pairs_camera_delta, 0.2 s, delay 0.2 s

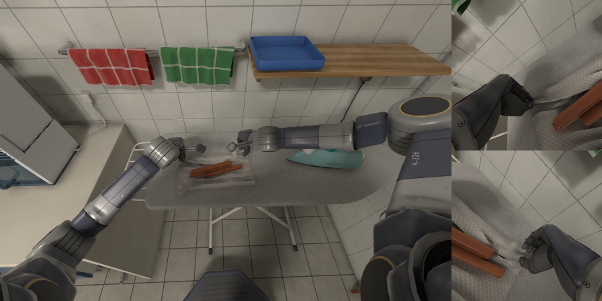R 72 0 746, -3 57 82, -28 -79 54, 17, tips 15 31 124, 21 62 125, 4 62 125, -13 63 122, -28 65 109. L -172 29 711, -1 57 82, 13 82 -56, 0, tips 15 -41 125, 21 -52 126, 4 -50 126, -13 -47 122, -28 -49 109. Base. Camera 1494, 0 -64 -77

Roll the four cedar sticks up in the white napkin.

R: position x=+0 y=+0 z=+0 grip=+1 thumb thumb_x=+0 thumb_y=+0 thumb_z=+0 index index_x=+0 index_y=+0 index_z=+0 middle middle_x=+0 middle_y=+0 middle_z=+0 ring ring_x=+0 ring_y=+0 ring_z=+0 little little_x=+0 little_y=+0 little_z=+0 | L: position x=-1 y=-2 z=-2 rotation rx=-0.4 ry=-0.2 rz=-0.2 thumb thumb_x=+4 thumb_y=-31 thumb_z=-15 index index_x=-2 index_y=+18 index_z=-8 middle middle_x=+1 middle_y=+8 middle_z=-5 ring ring_x=+0 ring_y=-1 ring_z=+0 little little_x=+0 little_y=-1 little_z=+0 | base forward=+0 left=+0 turn_left=+0.0
